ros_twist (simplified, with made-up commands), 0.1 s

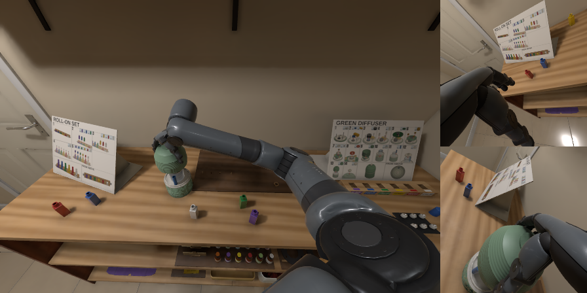R 614 -65 215, -1 0 -100, 87 49 -1, 96, tips 17 -16 119, 30 112 120, 6 116 118, -18 111 119. L 426 428 292, -1 1 -100, -100 0 1, 96, tips 17 13 122, 29 -106 123, 6 -107 125, -18 -107 121. Base. Head -27 38. Camera 127 -40 612, 70 -36 -62, -46 -89 0

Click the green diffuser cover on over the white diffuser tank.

right_twist: {linear: {x: 0.000, y: 0.000, z: 0.000}, angular: {x: 0.00, y: 0.00, z: 0.00}}
right_gripper: {position: 0.096}
right_thumb: {thumb_x: 0.000, thumb_y: 0.000, thumb_z: 0.000}
right_index: {index_x: 0.000, index_y: 0.000, index_z: 0.000}
right_middle: {middle_x: 0.000, middle_y: 0.000, middle_z: 0.000}
right_ring: {ring_x: 0.000, ring_y: 0.000, ring_z: 0.000}
left_twist: {linear: {x: 0.000, y: 0.000, z: 0.000}, angular: {x: 0.00, y: 0.00, z: 0.00}}
left_gripper: {position: 0.096}
left_thumb: {thumb_x: 0.000, thumb_y: 0.000, thumb_z: 0.000}
left_index: {index_x: 0.000, index_y: 0.000, index_z: 0.000}
left_middle: {middle_x: 0.000, middle_y: 0.000, middle_z: 0.000}
left_ring: {ring_x: 0.000, ring_y: 0.000, ring_z: 0.000}
cmd_vel: {linear: {x: 0.000, y: 0.000}, angular: {z: 0.00}}
head: {pan: 0.00, tilt: 0.00}
